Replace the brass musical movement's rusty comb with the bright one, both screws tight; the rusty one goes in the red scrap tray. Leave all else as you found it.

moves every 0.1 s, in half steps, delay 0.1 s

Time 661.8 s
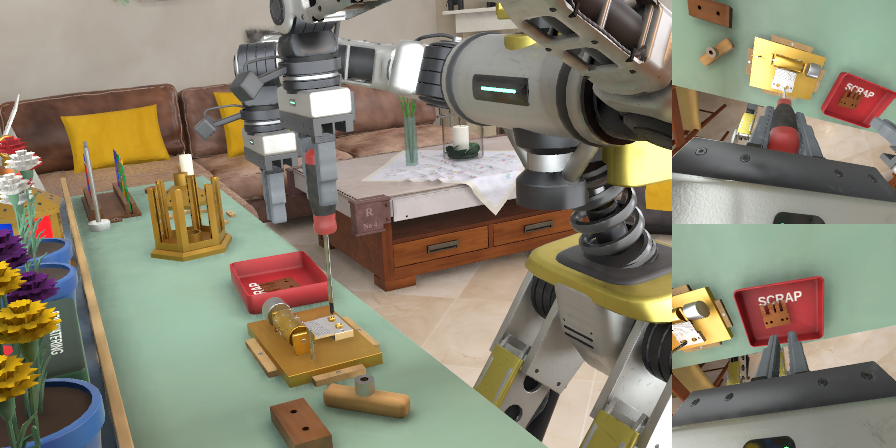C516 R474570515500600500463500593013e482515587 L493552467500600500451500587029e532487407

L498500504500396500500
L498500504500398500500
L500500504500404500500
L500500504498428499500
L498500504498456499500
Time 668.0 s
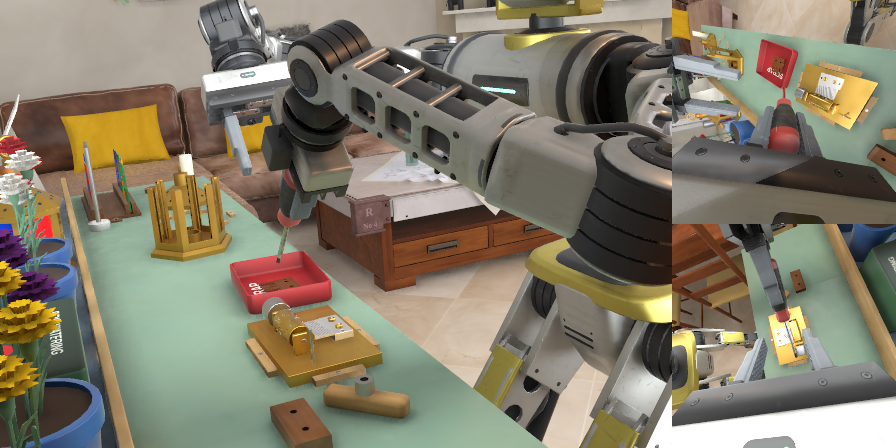C516 R479542473524576440406504467050e474520575 L485549456474571566527571435029e550536376

R502500496497498501500
R499500502 L500498500
hold
R500500500500500500500
R500500500
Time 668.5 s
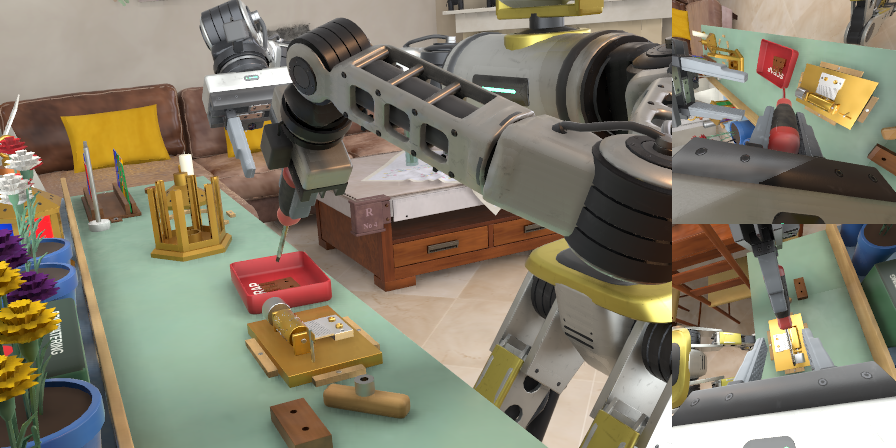C516 R480543471525574438407500463050e474521574 L485549456474571566527571434029e550536376

R502504496
R502510492
R506522483
R510534471498502499500
R512542463
R515544461e489510470
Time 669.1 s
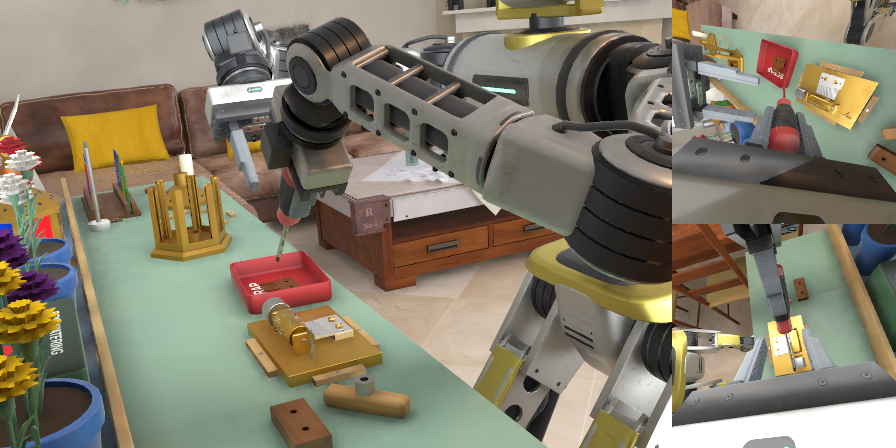C516 R481547467525574438407500463050e473522572 L485549456474571566527571434029e550536376

R513538466e490504470
R508526479
R505514491
R502504496
hold
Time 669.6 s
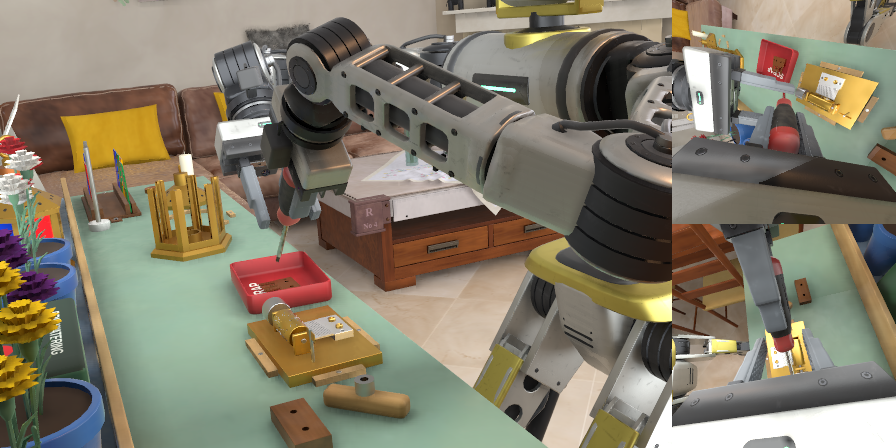C516 R484556460525574437407500464050e471524566 L485549456474571566527571434029e550535376

hold
R500500500500500500460
R500500500500500500460
R500500500500500500461
hold
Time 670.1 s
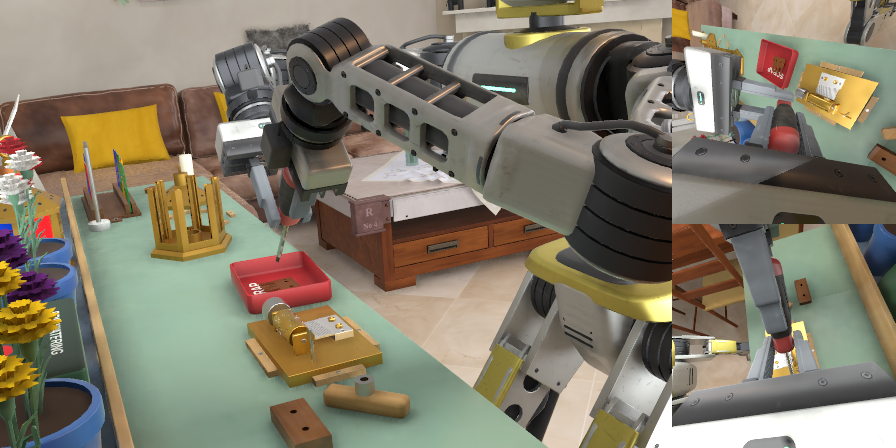C516 R484556460525574437407500464027e471524566 L485549456474571566527571434029e550535376

hold
hold
L500500500499500502531
hold
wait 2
L503494495
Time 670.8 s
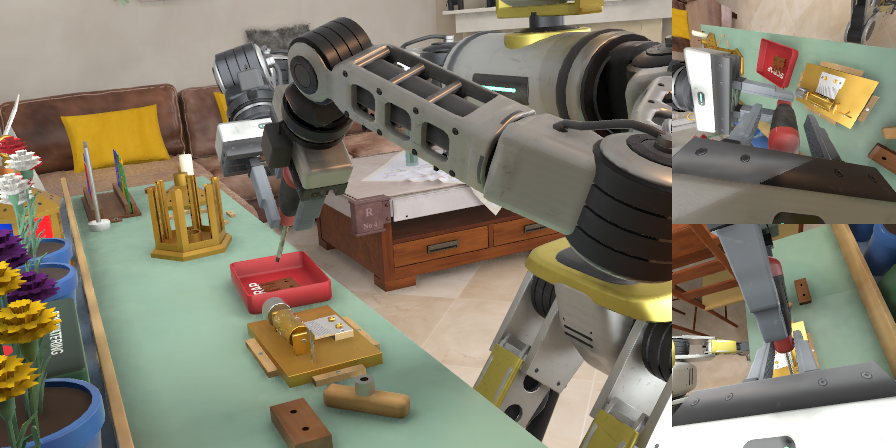C516 R484556460525574437407500464026e471524566 L485549456474571565526571434060e550535376

L508482484
L515462465
L522440444
R496504496504500502500 L527426429501500498500
R486510488510500503500 L531422421
